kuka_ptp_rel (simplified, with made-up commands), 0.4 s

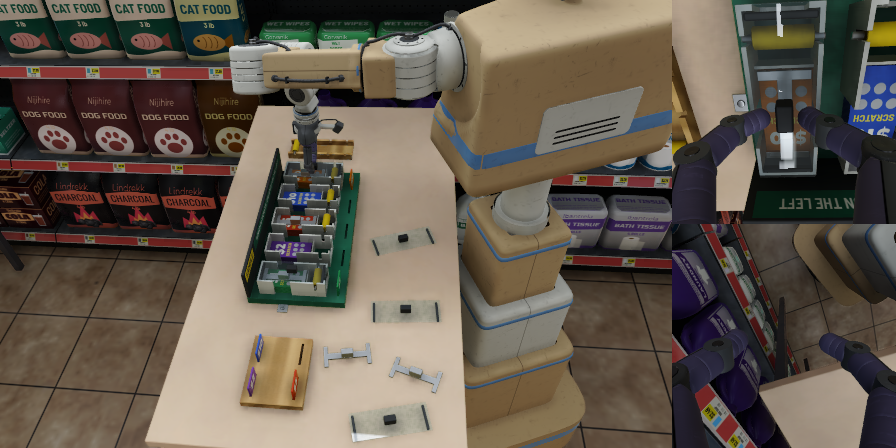R joints 102 25 -111 117 -70 2 46, 325 -189 177, 0 0 -100, -70 71 0, 54, tips 0 -36 146, 0 35 146. L joints 82 65 -108 105 -65 -10 106, 319 419 82, 2 -1 -100, -92 38 -2, 20, tips 0 19 145, 0 -18 146. Torso joints 637. Base. Camera -806 622 1051, 67 -15 -72, -28 -96 -6

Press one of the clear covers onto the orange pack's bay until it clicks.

R: PTP_REL {A1 0.02, A2 0.02, A3 0.01, A4 0.08, A5 -0.01, A6 -0.02, A7 0.05}
R: GRIP(54.1)
L: PTP_REL {A1 0.52, A2 0.32, A3 0.24, A4 0.77, A5 -0.74, A6 0.09, A7 0.50}
L: GRIP(34.2)
L: SET_thumb({thumb_x 0.0, thumb_y -1.8, thumb_z -0.2})
L: SET_index({index_x 0.0, index_y 2.4, index_z -0.2})
